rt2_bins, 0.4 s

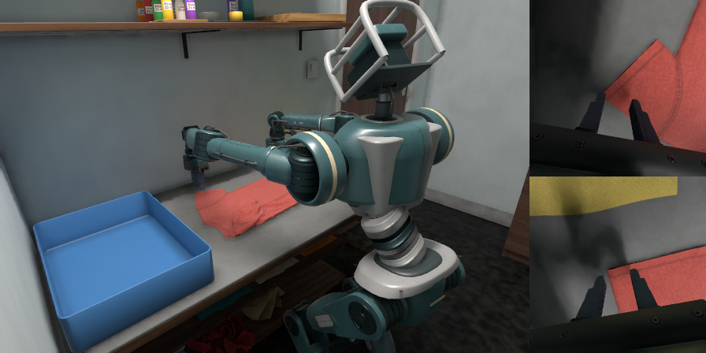R 613 -61 44, -4 -2 -100, -98 -21 4, 37. L 619 317 43, -3 0 -100, -97 -22 3, 37. Base. Camera -517 669 570, 80 -46 -40, -51 -86 -4

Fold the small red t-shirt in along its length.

0 129 129 125 128 128 128 169 130 130 124 128 128 128 170 128 128 128
